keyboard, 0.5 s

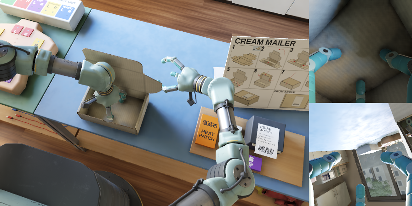R 49 783 468, -69 47 55, -68 -68 -28, 74, tips 0 -45 146, 39 23 147, -39 23 147. L -168 904 384, 0 100 0, -89 1 45, 72, tips 0 45 147, 40 -22 147, -37 -21 146. Base. Camera 921, 1 92 40, 100 -1 0

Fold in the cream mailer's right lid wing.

R> a24 r2 s59 e1 x1 index -1 -1 -1 L> z9 index 0 -1 0 middle -2 -2 0
